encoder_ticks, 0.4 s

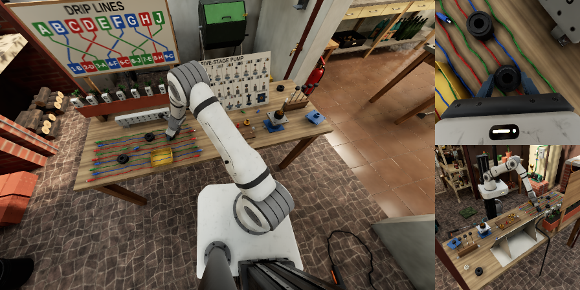R joints -35 56 96 71 16 78, 551 420 23, 15 42 -89, 94 -35 0, 56. Torso joints 532. Base. Camera -8 147 788, 52 -3 -85, -5 -100 0
1645,2691,3137,2858,2227,2939,56,532,0,0,2048

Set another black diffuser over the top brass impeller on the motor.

1644,2687,3139,2852,2228,2945,51,532,0,0,2048
